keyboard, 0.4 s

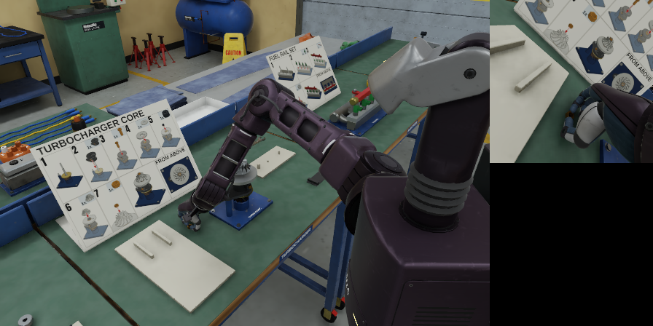R -179 719 787, 0 100 0, -71 0 70, 3, tips 15 27 90, 16 49 91, 5 36 57, -8 34 52, -17 33 47. Base. Camera 716, -2 54 84, 100 3 0

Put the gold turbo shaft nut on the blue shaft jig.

> r10 x3 index 0 1 1 middle 0 1 -2 ring 0 1 -3 little -1 1 -2
